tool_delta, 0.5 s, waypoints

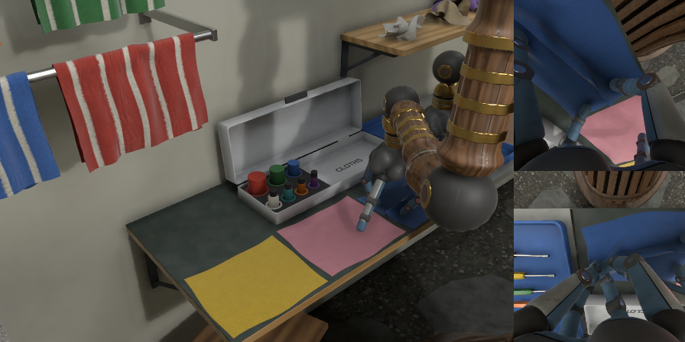R 454 707 1160, 0 100 0, -99 0 14, 0, tips 0 -6 182, 13 0 171, 1 7 182, -11 2 173. L 310 744 1037, 0 100 -1, 74 -1 -67, 57, tips 0 40 178, 142 0 161, 0 -37 177, -141 0 162. Base. Camera 1541, -2 52 86, 100 5 0

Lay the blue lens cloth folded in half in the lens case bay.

R500500500t500527484i490500494m499463476r517499489 L500499503501500500455t500479491i491500507m500526488r507500505 B500500500
